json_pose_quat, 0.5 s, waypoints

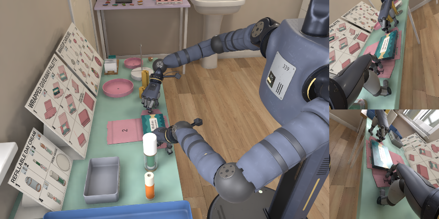R 502 -351 -1, 7 13 -99, 45 88 14, 24, tips 16 20 106, 16 74 107, 6 44 74, -10 40 66, -22 39 60. L 484 -97 -1, 8 -12 -99, -54 83 -14, 24, tips 16 -20 106, 16 -74 107, 6 -44 75, -10 -40 66, -22 -39 60. Base. Camera 560 718 778, -9 -81 -58, -99 11 0
{"right": {"position": [0.502, -0.351, -0.001], "rotation": [0.017, 0.232, 0.970, 0.070], "gripper": 0.024, "thumb": [0.016, 0.020, 0.106], "index": [0.016, 0.074, 0.107], "middle": [0.006, 0.044, 0.074], "ring": [-0.010, 0.040, 0.066], "little": [-0.022, 0.039, 0.060]}, "left": {"position": [0.484, -0.097, -0.001], "rotation": [0.021, -0.286, 0.956, -0.068], "gripper": 0.024, "thumb": [0.016, -0.020, 0.106], "index": [0.016, -0.074, 0.107], "middle": [0.006, -0.044, 0.075], "ring": [-0.010, -0.040, 0.066], "little": [-0.022, -0.039, 0.060]}, "base": [0.000, 0.000, 0.000]}

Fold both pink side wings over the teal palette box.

{"right": {"position": [0.502, -0.341, 0.005], "rotation": [0.015, 0.232, 0.970, 0.071], "gripper": 0.025, "thumb": [0.016, 0.019, 0.107], "middle": [0.006, 0.043, 0.074], "little": [-0.021, 0.039, 0.059]}, "left": {"position": [0.484, -0.107, 0.004], "rotation": [0.021, -0.291, 0.954, -0.070], "gripper": 0.025, "thumb": [0.017, -0.019, 0.107], "index": [0.016, -0.074, 0.108], "middle": [0.006, -0.044, 0.074], "ring": [-0.010, -0.040, 0.067], "little": [-0.021, -0.039, 0.060]}}
